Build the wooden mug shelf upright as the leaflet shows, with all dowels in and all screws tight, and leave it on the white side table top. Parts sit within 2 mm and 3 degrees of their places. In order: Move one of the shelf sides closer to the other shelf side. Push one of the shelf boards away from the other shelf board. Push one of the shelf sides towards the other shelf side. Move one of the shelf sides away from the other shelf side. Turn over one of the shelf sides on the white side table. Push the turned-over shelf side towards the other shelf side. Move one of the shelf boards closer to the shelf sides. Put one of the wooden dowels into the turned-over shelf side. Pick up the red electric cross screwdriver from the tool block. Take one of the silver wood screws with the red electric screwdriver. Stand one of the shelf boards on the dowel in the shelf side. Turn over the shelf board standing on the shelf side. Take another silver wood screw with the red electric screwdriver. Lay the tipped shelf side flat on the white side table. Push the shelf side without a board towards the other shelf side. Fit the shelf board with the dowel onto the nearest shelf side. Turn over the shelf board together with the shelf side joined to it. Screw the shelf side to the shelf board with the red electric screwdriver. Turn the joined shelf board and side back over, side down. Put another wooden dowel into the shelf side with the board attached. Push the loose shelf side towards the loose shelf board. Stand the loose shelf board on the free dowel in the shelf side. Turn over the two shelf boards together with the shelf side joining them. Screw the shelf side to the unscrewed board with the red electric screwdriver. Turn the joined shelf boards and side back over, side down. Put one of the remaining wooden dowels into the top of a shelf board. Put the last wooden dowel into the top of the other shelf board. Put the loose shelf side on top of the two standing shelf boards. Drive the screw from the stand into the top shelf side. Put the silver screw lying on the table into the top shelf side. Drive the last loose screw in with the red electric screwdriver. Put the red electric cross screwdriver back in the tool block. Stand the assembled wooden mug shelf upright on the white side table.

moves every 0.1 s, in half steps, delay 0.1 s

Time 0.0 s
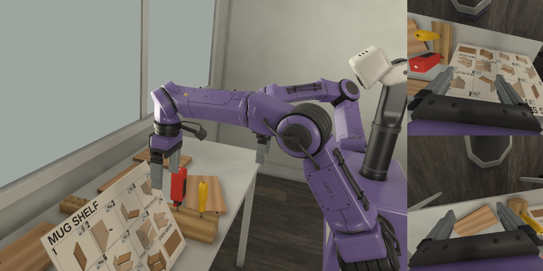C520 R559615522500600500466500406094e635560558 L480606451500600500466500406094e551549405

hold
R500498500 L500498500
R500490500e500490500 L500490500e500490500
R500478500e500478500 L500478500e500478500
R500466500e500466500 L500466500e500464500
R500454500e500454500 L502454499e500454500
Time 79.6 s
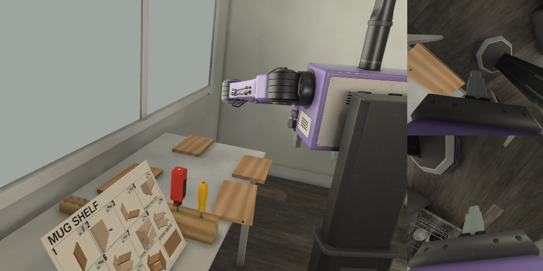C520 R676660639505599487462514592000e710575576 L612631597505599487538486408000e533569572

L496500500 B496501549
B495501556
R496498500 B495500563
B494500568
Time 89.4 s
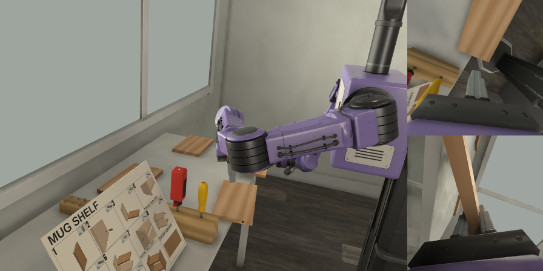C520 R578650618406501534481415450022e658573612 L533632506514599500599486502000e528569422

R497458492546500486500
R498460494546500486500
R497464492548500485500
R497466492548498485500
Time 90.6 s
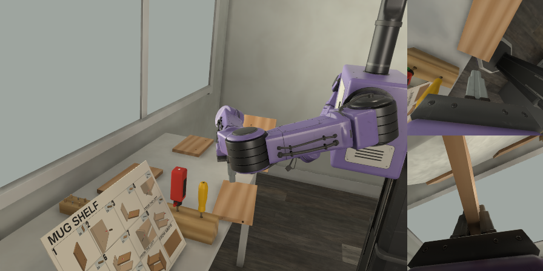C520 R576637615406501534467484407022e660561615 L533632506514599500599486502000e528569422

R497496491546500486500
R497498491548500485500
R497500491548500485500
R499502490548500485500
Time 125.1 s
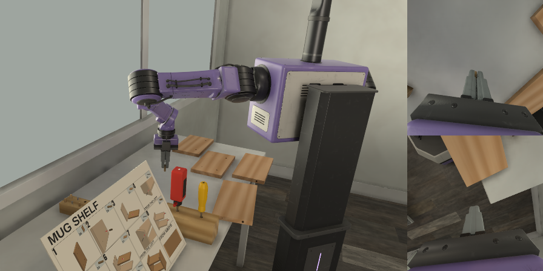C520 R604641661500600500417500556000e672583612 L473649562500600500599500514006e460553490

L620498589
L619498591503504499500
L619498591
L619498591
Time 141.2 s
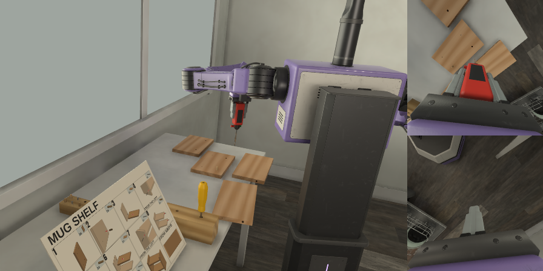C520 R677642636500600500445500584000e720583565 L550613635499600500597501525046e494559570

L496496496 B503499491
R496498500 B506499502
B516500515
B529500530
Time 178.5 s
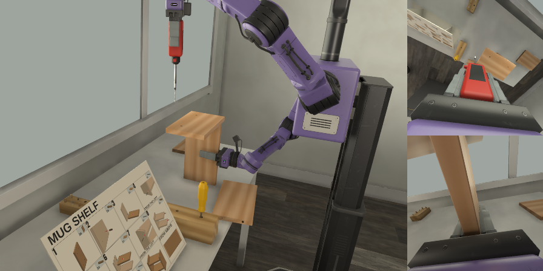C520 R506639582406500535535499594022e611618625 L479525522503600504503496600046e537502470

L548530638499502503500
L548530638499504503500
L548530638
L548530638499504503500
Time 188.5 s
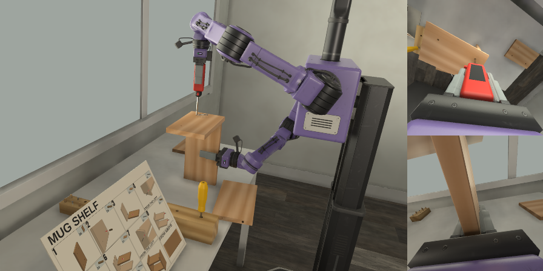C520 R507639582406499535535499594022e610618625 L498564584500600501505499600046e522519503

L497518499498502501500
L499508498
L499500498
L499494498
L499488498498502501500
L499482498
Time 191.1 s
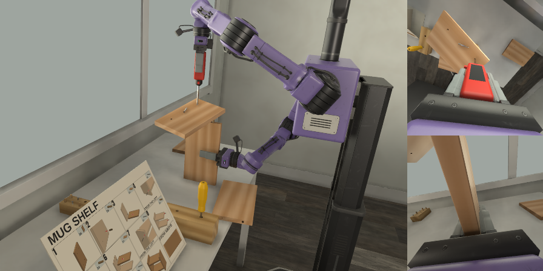C520 R506639582406499535535499594022e611618625 L498553584500600501505498600046e526513505

hold
hold
hold
hold
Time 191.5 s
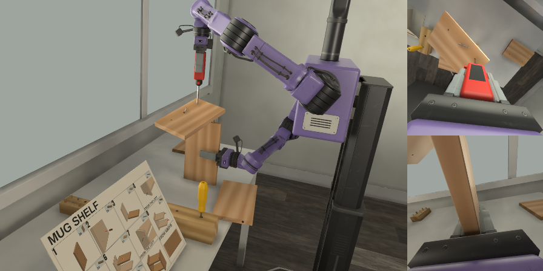C520 R507639582406499535535499594022e611618625 L498553584500600501505499600046e526513505

hold
hold
hold
hold
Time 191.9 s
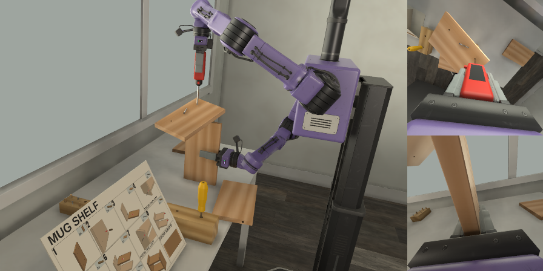C520 R507639582406499535535499594022e611618625 L498553584500600501505499600046e526513505

hold
hold
hold
hold
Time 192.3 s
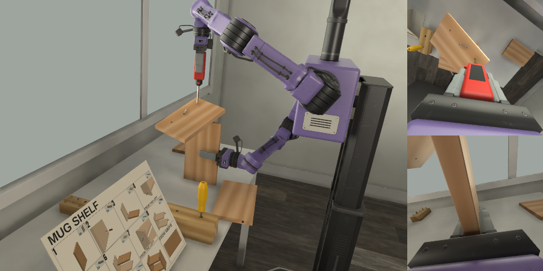C520 R507639582406499535535499594022e611618625 L498553584500600501505499600046e526513505

hold
hold
hold
hold
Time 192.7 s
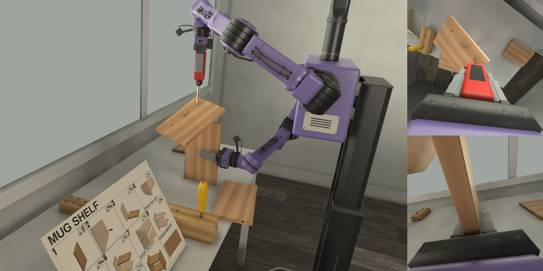C520 R507639582406499535535499594022e611618625 L498553584500600501505499600046e526513505

hold
hold
hold
hold
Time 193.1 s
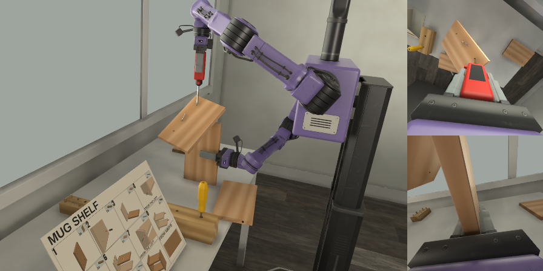C520 R507639582406499535535499594022e611618625 L498553584500600501505499600046e526513505

hold
hold
hold
hold
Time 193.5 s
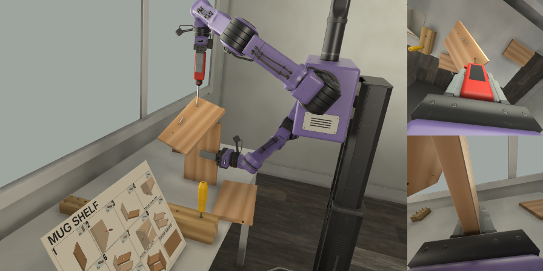C520 R507639582406499535535499594022e611618625 L498552584500600501505499600046e526513505

hold
hold
hold
hold
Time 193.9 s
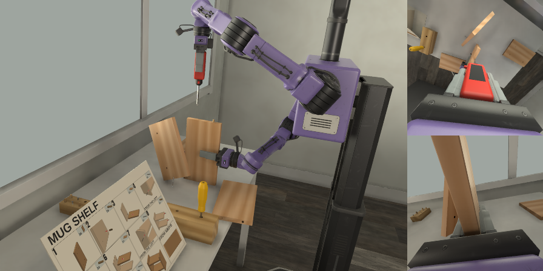C520 R507639582406499535535499594022e611618625 L498552584500600500505500600046e526513505

hold
hold
hold
hold
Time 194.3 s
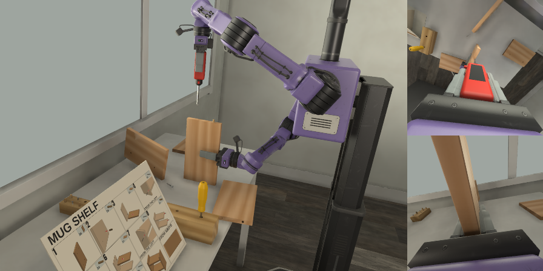C520 R507639582406499535535499594022e611618625 L498552584500600500505500600046e526513505

hold
hold
hold
hold
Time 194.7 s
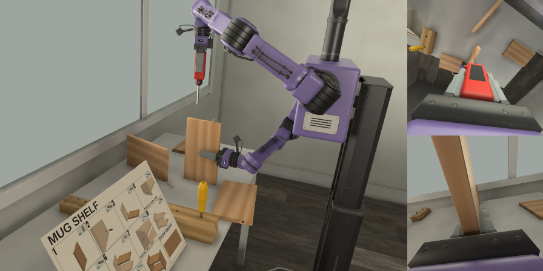C520 R507639582406499535535499594022e611618625 L498552584500600500505500600046e526513505

hold
hold
R500496500500500500500
hold
hold
hold
R502496499
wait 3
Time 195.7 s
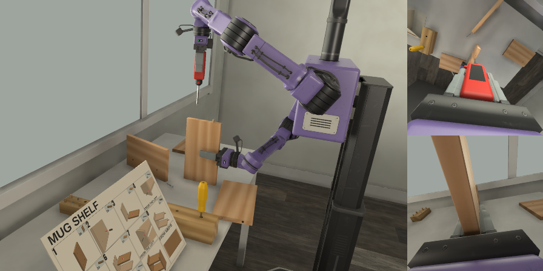C520 R507638582406499535535499594022e611618625 L498552584500600500505500600046e526513505

R502500499501500502528
hold
hold
hold
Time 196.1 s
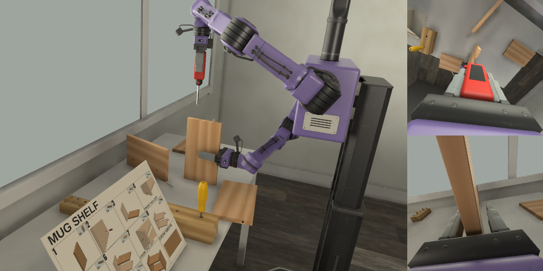C520 R507638582406499535535499594050e611618625 L498552583500600500505500600046e526513505

hold
hold
R500500500
hold
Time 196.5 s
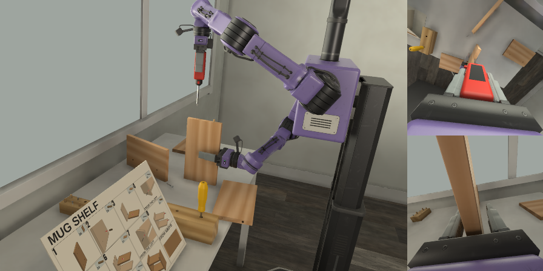C520 R507639582406498535535499594050e611618625 L498553583500600500505500600046e526513505

hold
hold
hold
hold
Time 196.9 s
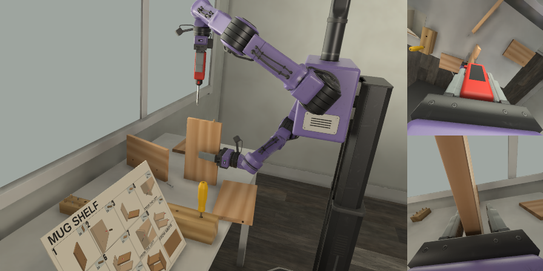C520 R507639582406499535535499594050e611618625 L498552583500600500505500600046e526513505

R541502484 L500496500
R583506470e551510496 L500492500
R620508462497500499500e575512498 L502490499
R630508473497502497500e583510504 L504488499
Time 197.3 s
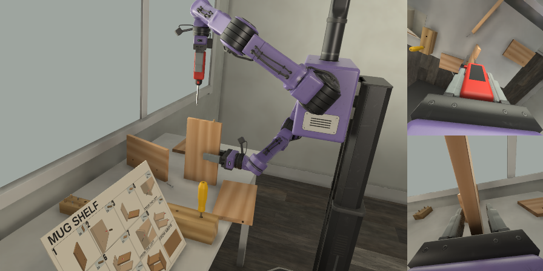C520 R514639579406499534534499594050e613619625 L498552584500600500505500600046e526513506

R623512509492504490500e585500528 L502488499502500499500
R612518551488508483500e586488556 L500490500
R597520588482510477500e581474578 L499490503
R587524608478512473500e573462592 L501490502
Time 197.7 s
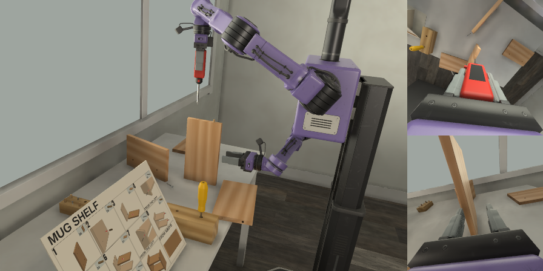C520 R533641581407507536536502593050e627619628 L498551583501600501505499600046e526512506

R578524620478512472500e565450599 L501490502
R571526624477514470500e553440602 L502488499
R558526630477514468500e541430604 L502490499
R542528633475514468500e527420605 L500490500
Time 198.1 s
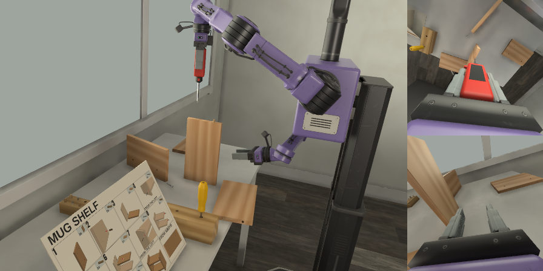C520 R546646599412526540543507590050e638612644 L498549584501600501505499600046e527512506

R520528637474514466500e513414601 L500490500
R500528639473514465500e499412593 L500490500
R480526635473514465500 L500490500
R468526631474514466500 L500490500
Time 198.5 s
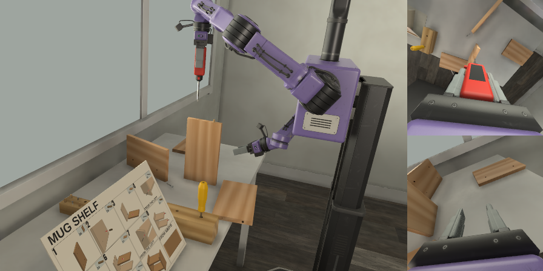C520 R549651621422548540551511586050e641599660 L498548584501600501505499600046e527511506

R458524628474514466500 L500490500502500499500
R458522621475514468500 L500490500
R470516588482510477500
R484508547
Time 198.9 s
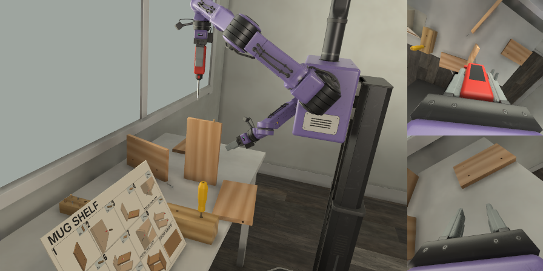C520 R543655642435566538559512580050e638587670 L498547584501600502505498600046e527511507

hold
hold
hold
hold
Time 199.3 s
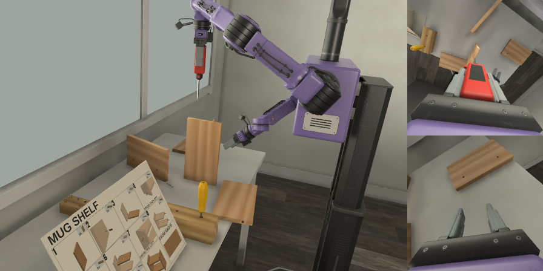C520 R541655645438569537560513579050e637584672 L498547584501600502505498600046e528511507

B503500502
B512500509
B526500518
B539501527
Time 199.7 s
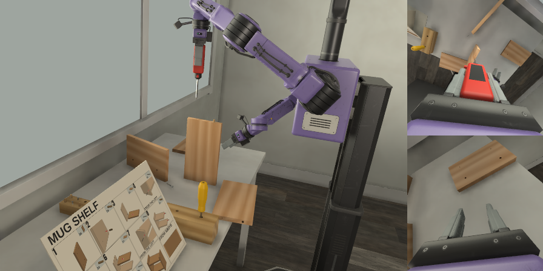C520 R537655645437569535559513580050e634584673 L496546583500600502503498600046e526511506

R490504501 L485504498 B550501534
B557502540
R496500499 B562502544
R500498498 B564503545
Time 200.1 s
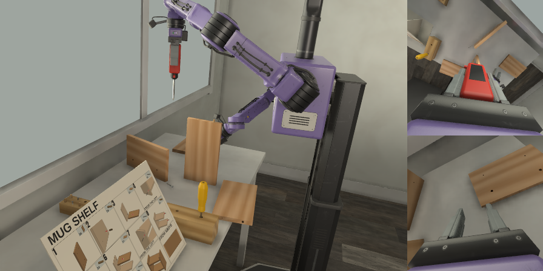C520 R506656641434569529550513586050e603584679 L470547575501600502493498600046e511511502

B563502543
B558502540
B550502535
B539501529
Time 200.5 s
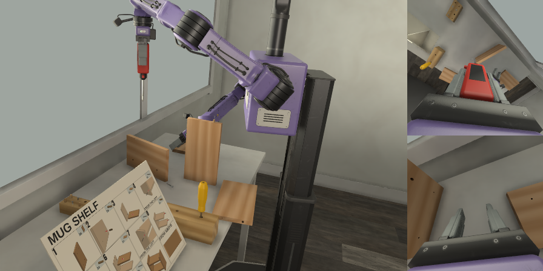C520 R470656632431570520539512591050e561584682 L443547562501600502481498598046e493511495

B526501518
R510496502 L514492501 B512500508
hold
hold
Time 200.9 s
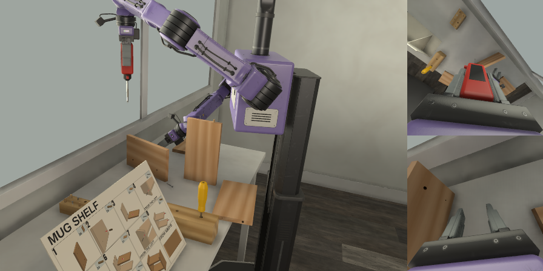C520 R457656628430570517535512593050e541584681 L433547556501600502476498597046e484511491

hold
hold
R496500498
hold
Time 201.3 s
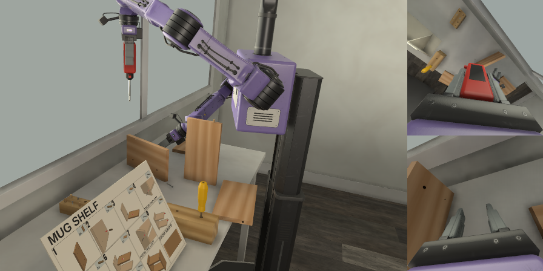C520 R458655628430569517535513593050e541584681 L434547557500600502476498597046e485511491

hold
hold
hold
hold
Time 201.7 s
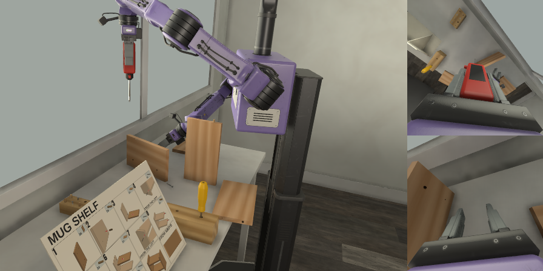C520 R458655628430569517535513593050e541584681 L434547556500600502476498597046e485511491

hold
hold
hold
L491528474
